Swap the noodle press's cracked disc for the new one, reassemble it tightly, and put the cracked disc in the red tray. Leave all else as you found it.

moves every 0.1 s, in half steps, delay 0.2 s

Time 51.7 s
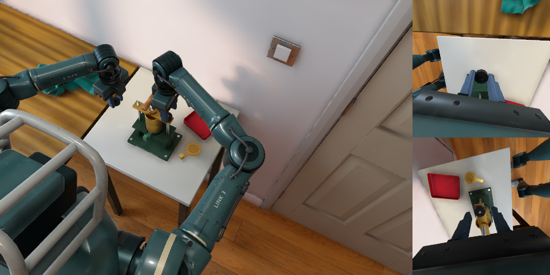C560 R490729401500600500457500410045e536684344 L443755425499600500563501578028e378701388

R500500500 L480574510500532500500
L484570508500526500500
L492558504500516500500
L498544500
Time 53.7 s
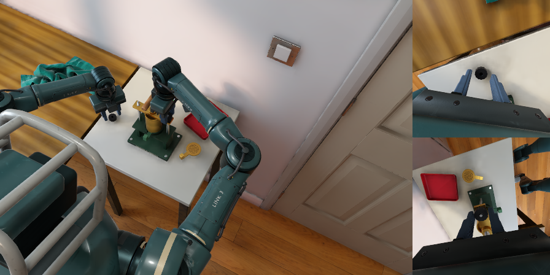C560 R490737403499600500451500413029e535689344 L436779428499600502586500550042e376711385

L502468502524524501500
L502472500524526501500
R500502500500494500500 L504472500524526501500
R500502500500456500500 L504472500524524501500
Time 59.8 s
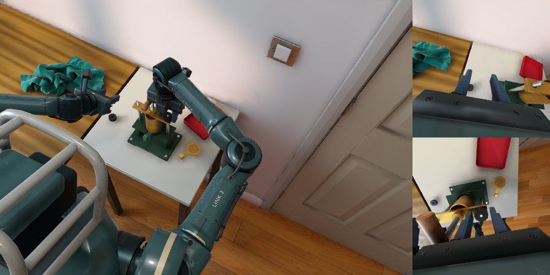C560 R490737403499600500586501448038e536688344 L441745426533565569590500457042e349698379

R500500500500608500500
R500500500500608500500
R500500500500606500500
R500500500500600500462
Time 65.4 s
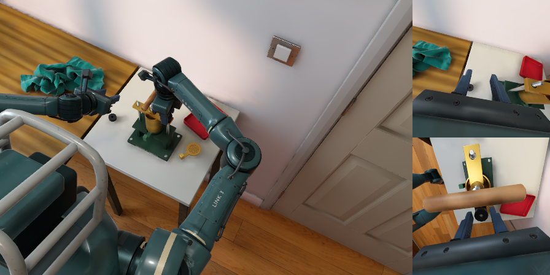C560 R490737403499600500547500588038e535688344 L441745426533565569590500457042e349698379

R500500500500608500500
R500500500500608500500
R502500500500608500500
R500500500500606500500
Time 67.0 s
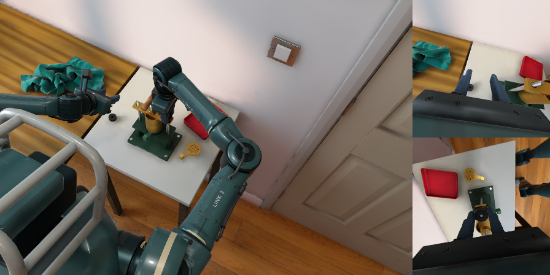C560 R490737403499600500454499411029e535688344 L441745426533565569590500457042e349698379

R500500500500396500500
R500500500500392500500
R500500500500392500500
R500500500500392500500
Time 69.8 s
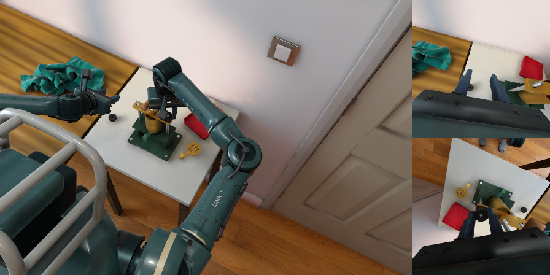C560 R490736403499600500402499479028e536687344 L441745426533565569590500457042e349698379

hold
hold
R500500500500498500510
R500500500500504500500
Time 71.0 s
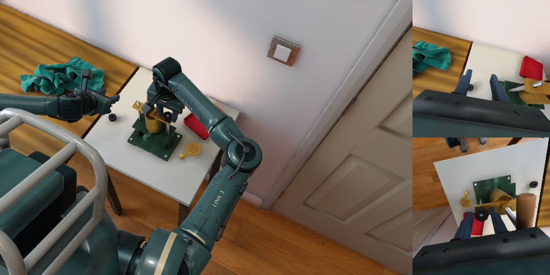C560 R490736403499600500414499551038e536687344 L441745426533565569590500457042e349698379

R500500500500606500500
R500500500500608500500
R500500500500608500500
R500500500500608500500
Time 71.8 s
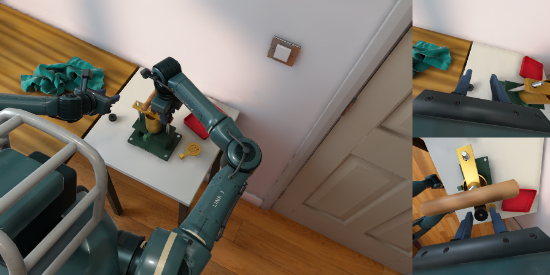C560 R490736403499600500556500583038e536688344 L441745426533565569590500457042e349698379

R500498500500608500500
R500500500500606500500
R500500500500606500500
R500500500500608500500
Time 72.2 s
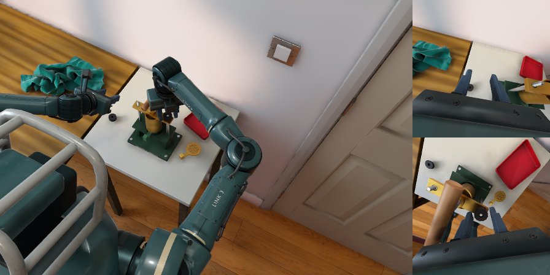C560 R490736403499600500599501517038e536687344 L441745426533565569590500457042e349698379

R500500500500608500500
R500500500500608500500
R500500500500608500500
R500500500500608500500
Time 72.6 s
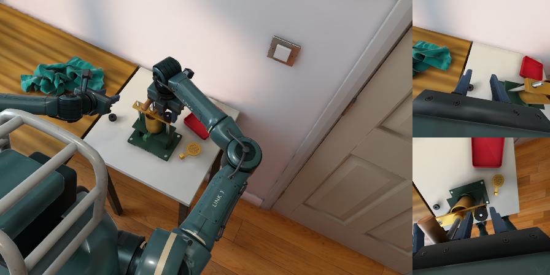C560 R490736403499600500580501440038e536687344 L441745426533565569590500457042e349698379

R500500500500608500500
R500500500500606500500
R500500500500606500500
R500500500500602500462
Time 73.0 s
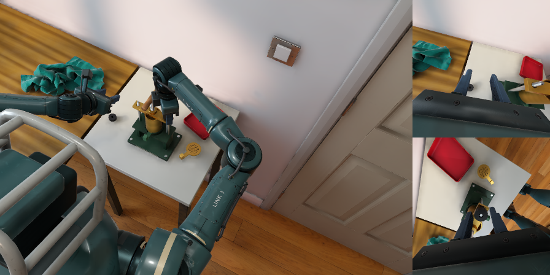C560 R490736403499600500511501401038e536687344 L441745426533565569590500457042e349698379

R500500500498568500500
R500500500498522500500
R500500500500464500500
R500500500500416500500
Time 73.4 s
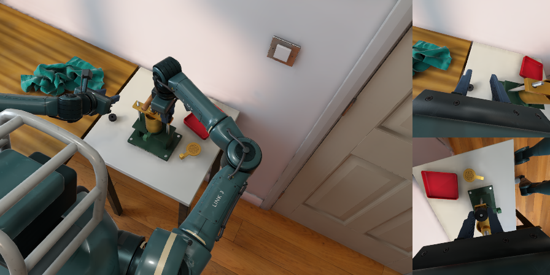C560 R490736403499600500453500412028e536688344 L441745426533565569590500457042e349698379

R500500500500396500500
R500500500500392500500
R500500500500392500500
R500500500500392500500
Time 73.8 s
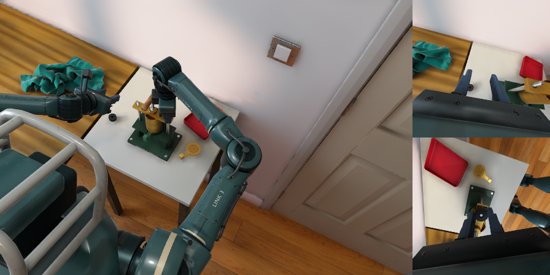C560 R490736403499600500512500401028e536688344 L441745426533565569590500457042e349698379

R500498500500392500500
R500498500500392500500
R500498498500392500500
R500498498500392500500
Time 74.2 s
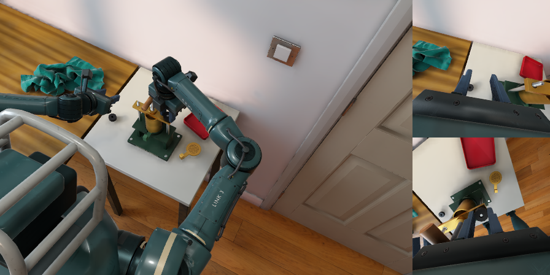C560 R490736403499600500581501441028e535687344 L441745426533565569590500457042e349698379

R500498498500392500500
R500498498500390500500
R500498498498390500500
R500498498500392500500
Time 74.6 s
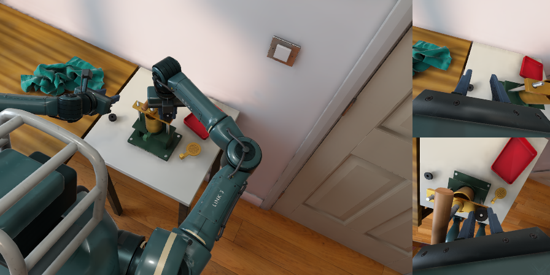C560 R490736403499600501598501518028e536687344 L441745426533565569590500457042e349698379

R502498498500392500500
R502496498498392500500
R502496500500392500500
R502496500500392500500
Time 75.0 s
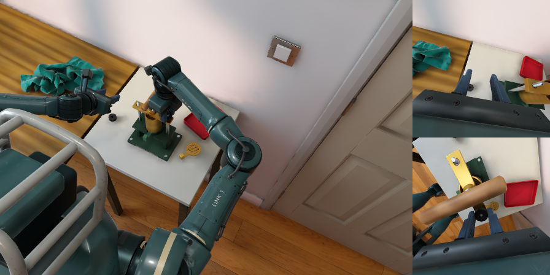C560 R490736403499600501553500585028e536687344 L441745426533565569590500457042e349698379

R502496500500392500500
R502496500500392500500
R502496500500392500500
R502496500500392500500
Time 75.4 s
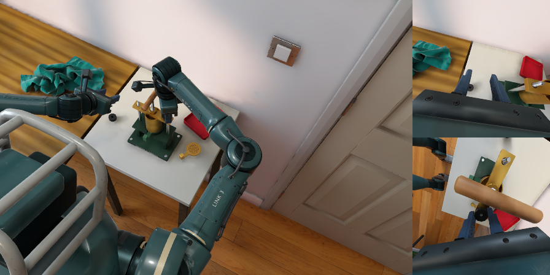C560 R490736403499600501475499597028e536687344 L441745426533565569590500457042e349698379

R502496500500392500500
R502496500500392500500
R502494500500392500500
R502494500500392500500
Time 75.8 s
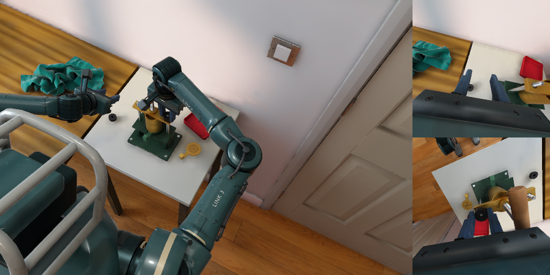C560 R490736403499600500412499548028e536687344 L441745426533565569590500457042e349698379

R500494500500392500500
R500494500500400500500
R500494500500438500500
R500500500500478500500
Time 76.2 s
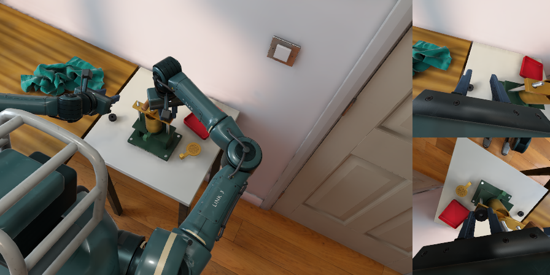C560 R490736403499600500405499469028e536687344 L441745426533565569590500457042e349698379

hold
hold
R500488500
R500476500
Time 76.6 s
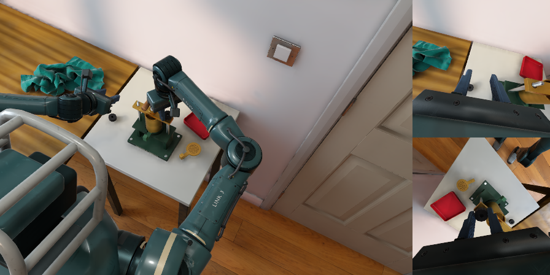C560 R490735403499600500412499452028e536687344 L441745426533565569590500457042e349698379

R500472500
R500476500
R500486500
hold
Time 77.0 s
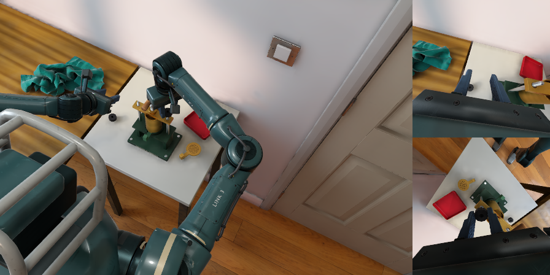C560 R490730403499600500412499453028e535685344 L441745426533565569590500457042e349698379

hold
R510492484500510498500
R519488468500522498500
R525498457500530500500
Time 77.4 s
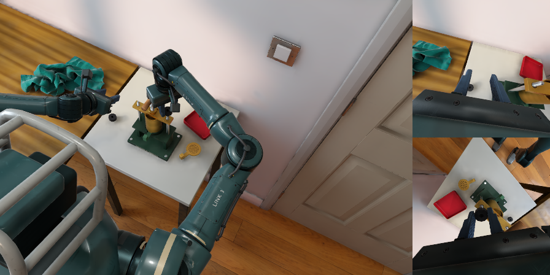C560 R490729403499600500412499453028e535684344 L441745426533565569590500457042e349698379

R523518455498534502500 L502498498
R517544456498536500500 L512488490
R511566458498536500500 L527474477
R509576460500536500500 L541452469
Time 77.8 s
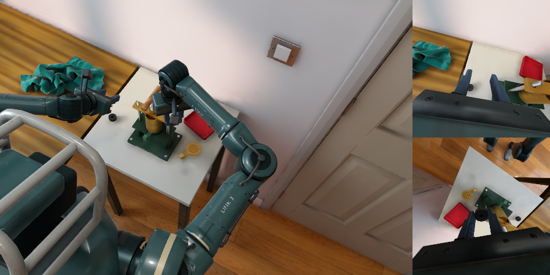C560 R495731394499600500403499475028e543685339 L441745426533565569590500457042e349698379

R509580460500538500500 L553432465
R509580460498538500500 L557420463
R509578458498536500500 L557416463
R507574458500536500500 L557416463e563456523
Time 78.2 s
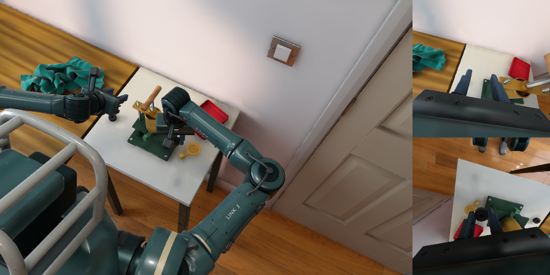C560 R497748385500600500400500504028e550692333 L451733419533565569590500457042e356695382

R511572458500536500500 L559416465502500498500e564452519
R515564458500536500500 L559418463e570450512
R517558456500536500500e521528467 L557430463
R517554458500534500500e519522468 L549482463500502500500
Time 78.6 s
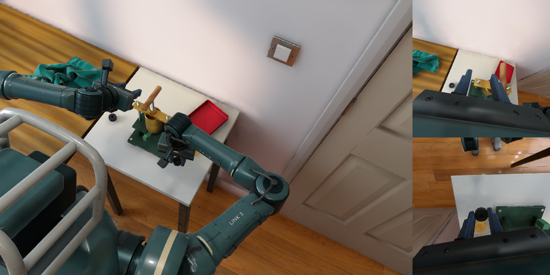C560 R499764375500600499405500531028e554700327 L464714411533564569590500457042e370686387

R513552466500528500500e513518474 L537534467502502500500
R507550478498516500500 L524554483
R502540494 L516540504
R500528500 L506522508500500498500
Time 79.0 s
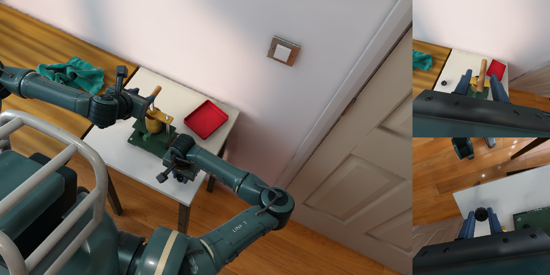C560 R502776367500600499414500552028e558706320 L473713403533564570590501456042e383682389

R500520500
R500514500
R500512500502500500500 L500500500
R500508500
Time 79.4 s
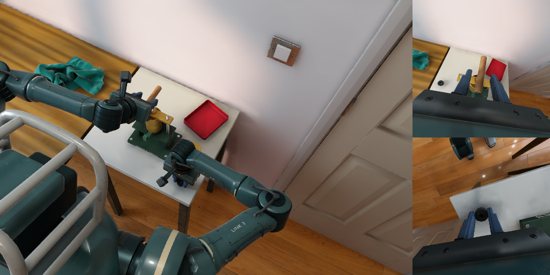C560 R503782367500600499415500552028e557709320 L474717405534563570590500457042e384685389

hold
hold
R500502500500500500514 L504510508
L508520516
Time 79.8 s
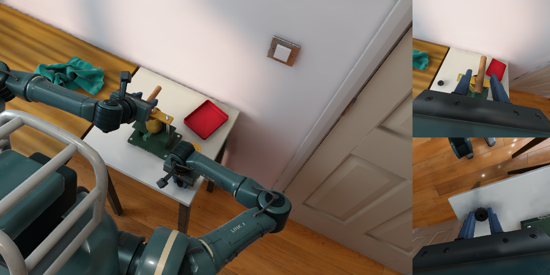C560 R503783367500600500415500552028e557710320 L474717405534563570590500456042e384685389

L510522518500502500500
R498496502 L510520518
R498482500 L508516518
R500468500 L506514516500500500460
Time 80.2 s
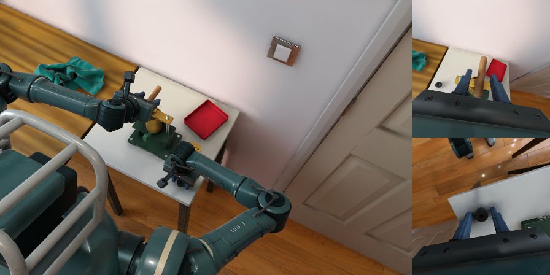C560 R503784367500600500415500552042e557710320 L476721408534563570590500456042e385687389

R502464500 L504508508
R502468502500508500500 L502502502
R500480500498544500500
R500492500498584498500
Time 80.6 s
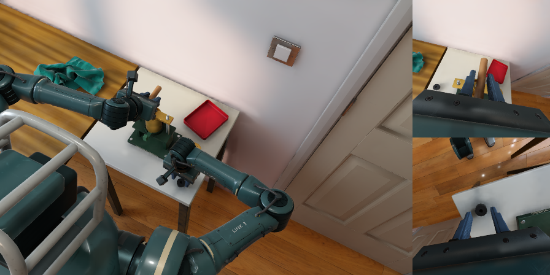C560 R503777367500600500415500553042e558708319 L478723410534563569590500456022e385689389

R500500500500604498500
R498502500500608498500 L500498500
R500500500500608500500 L500490500
R500500500500608500500 L500478500
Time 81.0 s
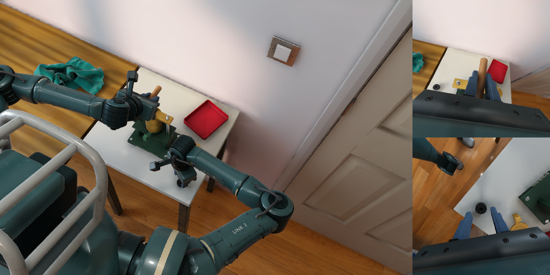C560 R503775367500600499462501593042e558709319 L478723410534563570590500456017e385689389

R500500500500608498500 L500466498
R500500500500606498500 L500460498
R498500500500608498500e498510496 L500460498
R500500500500608498500 L500466500
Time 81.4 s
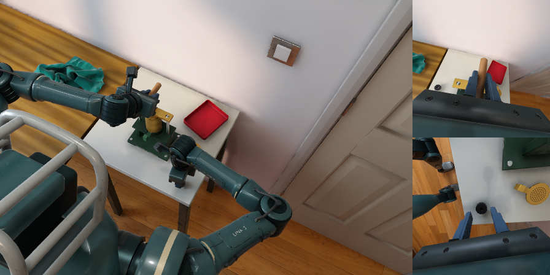C560 R503775367500600499542501591042e558712318 L478719410534563569590500456017e385687389

R500500500500606498500 L500482500
R500500500500608500500
R498500500500608500500
R500498502502600498521
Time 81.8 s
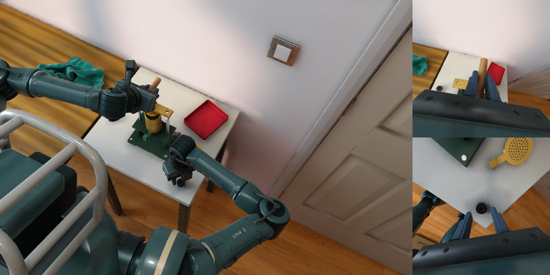C560 R503775367500600499595500532042e557715317 L478713410534563569590500456017e386684389

R498490510512562498500
R498480520522522495500
R499472526526504493500
R499468528530500493500
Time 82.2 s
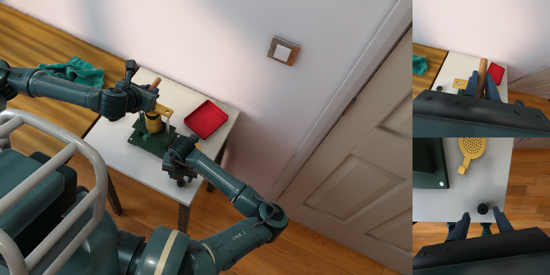C560 R503774368501600505597500474057e557718315 L478713410534563569590500456017e386684389

R499468530532498493500
R499468530530498491500
R499468530530500491500
R499466530532500493500e502490502
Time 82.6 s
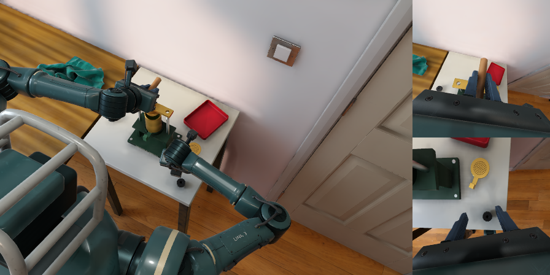C560 R502767375507596527597500474063e558717314 L478713410534563569590500456017e386684389

R499466528532500493500
R499466528530500493500
R499470524526500493500
R498476520522500493500
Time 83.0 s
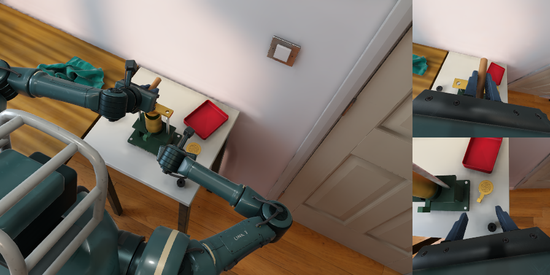C560 R502760381513586549597500474063e558715315 L478713410534563569590500456017e386684389

R500486512512500496500
hold
R500500500
hold
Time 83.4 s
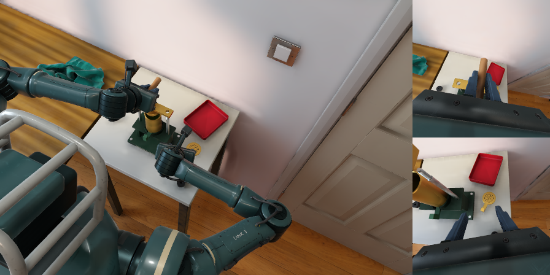C560 R502755385516579559597500474063e558715315 L478713410534563569590500456017e386684389

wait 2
L494482500
R498500498502500500500 L486466504
R482494494504504500500 L468454515
R462486491506506498500 L451454525
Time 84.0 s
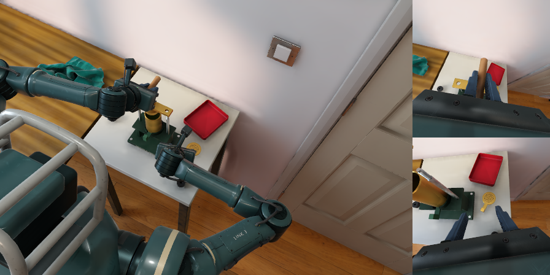C560 R502755385516579559597500474063e558715315 L477711411534563570590500456017e385683389

R438478501510510496500e449510561 L433462534
R420472514514514494500e428490590 L421474538
R415468532516516494500e414462604 L417478540
R419464546516516494500e408440600 L419480538
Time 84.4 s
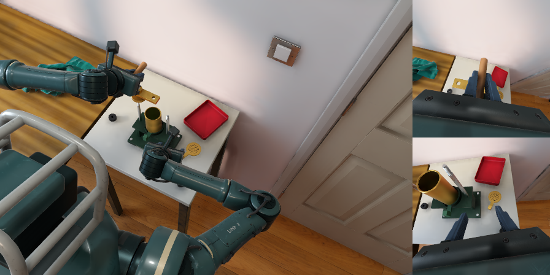C560 R492752385521575563595500469063e552717322 L465703416534563569590500456017e375680388

R437458555516516494500e416424582 L425480536
R455456561514514494500e431420560 L433482532500498500500
R479472552510508496500e457434535 L451486523
R497494538506504498500e478456517 L468492517
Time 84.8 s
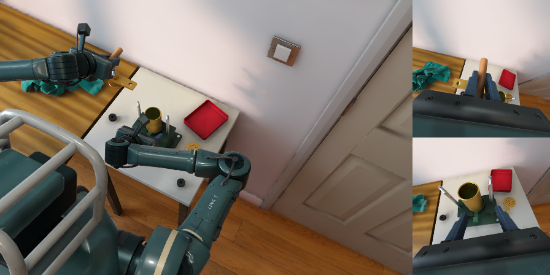C560 R476743395533566568590500457063e533706343 L448698425534563569590500456017e357680383

R504502520e496480504 L486494508
R502500506e502494500
hold
hold
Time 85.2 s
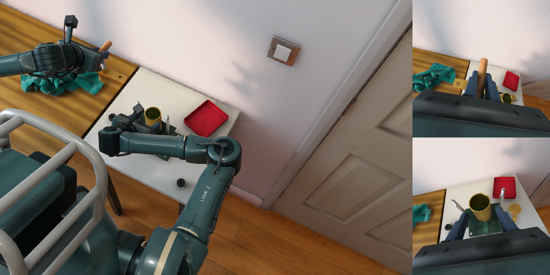C560 R474741403536562569589500454063e527695348 L442697428534563570590499456017e351680380

R504508510e498486502
R508516520500502500500e494480504
R509520522e498490502
R508520520
